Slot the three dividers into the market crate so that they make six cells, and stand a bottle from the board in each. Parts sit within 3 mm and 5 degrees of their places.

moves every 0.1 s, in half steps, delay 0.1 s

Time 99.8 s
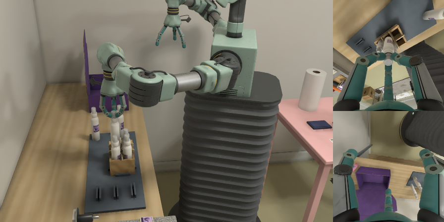C528 R512632689500600500480500402142t500418647i571541647m429541647e563597731 L454660538500600500491500600015t500515646i513492646m487492646e489605477

L504584498502500501500
L503582500
L501564498
L503542500
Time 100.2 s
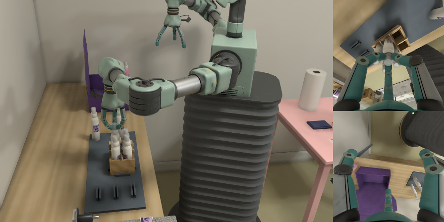C528 R512632689500600500480500402142t500418647i571541647m429541647e563597731 L454675538500600500491500600015t500515646i513492646m487492646e489613477

L503518500
hold
L503498500
hold
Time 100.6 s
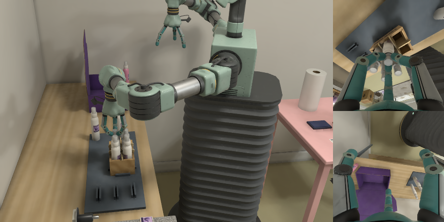C528 R512632689500600500480500402142t500418647i571541647m429541647e563597731 L454679538500600501491499600015t500515646i513492646m487492646e489614477

hold
L501500498t500493497i490505495m509506495
Lt500501500i499500500m501500500
Lt500502500i501499500m499499500
L503496500t500502500i502499500m498499500
L503476500t500503500i503498500m497498500
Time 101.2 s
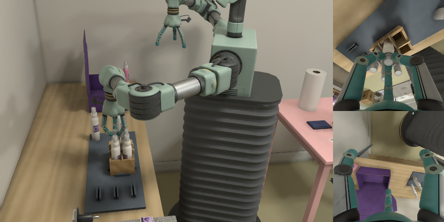C528 R512632689500600500480500402142t500418647i571541647m429541647e563597731 L454679538500600501491499600018t500517647i515491647m485491647e489614477

L502450501t500508500i507496500m493496500
L498420510t500508500i508496500m493496500
L492410526i506497500m494497500
L479430561
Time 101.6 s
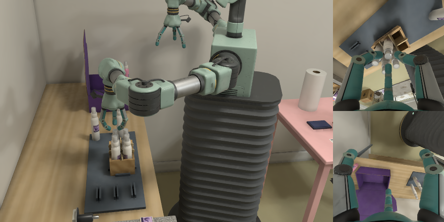C528 R512632689500600500480500402142t500418647i571541647m429541647e563597731 L454670539500600501491499600033t500525647i521488647m479488646e489610477

L466462594
L454488614
L446496619
L441498612
